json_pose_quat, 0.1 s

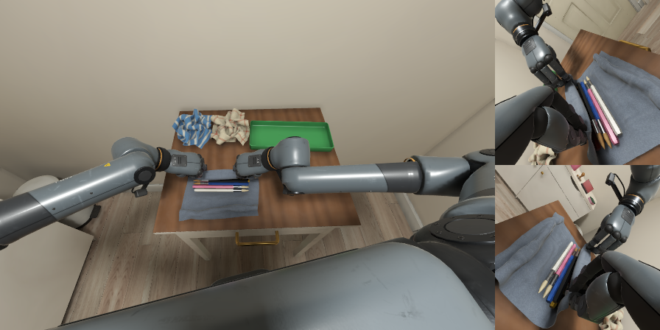R 452 -92 869, 35 -5 -94, 24 97 4, 0, tips 17 42 121, 24 57 124, 6 57 123, -13 54 121. L 491 74 869, 34 -9 -94, 15 99 -4, 0, tips 16 -39 125, 24 -53 126, 6 -52 125, -13 -48 121. Base. Head -13 56. Camera 119 -16 1437, 54 -12 -83, -22 -98 0
{"right": {"position": [0.452, -0.092, 0.869], "rotation": [0.178, 0.120, 0.977, -0.002], "gripper": 0.000, "thumb": [0.017, 0.042, 0.121], "index": [0.024, 0.057, 0.124], "middle": [0.006, 0.057, 0.123], "ring": [-0.013, 0.054, 0.121]}, "left": {"position": [0.491, 0.074, 0.869], "rotation": [0.173, 0.071, 0.982, -0.033], "gripper": 0.000, "thumb": [0.016, -0.039, 0.125], "index": [0.024, -0.053, 0.126], "middle": [0.006, -0.052, 0.125], "ring": [-0.013, -0.048, 0.121]}, "base": [0.000, 0.000, 0.000], "head": [-0.223, 0.985]}

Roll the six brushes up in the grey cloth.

{"right": {"position": [0.450, -0.091, 0.869], "rotation": [0.193, 0.124, 0.973, -0.004], "thumb": [0.019, 0.050, 0.118], "index": [0.024, 0.050, 0.122], "middle": [0.006, 0.056, 0.122]}, "left": {"position": [0.489, 0.075, 0.869], "rotation": [0.188, 0.067, 0.979, -0.032], "thumb": [0.019, -0.060, 0.117], "index": [0.023, -0.040, 0.120], "middle": [0.006, -0.046, 0.123]}}
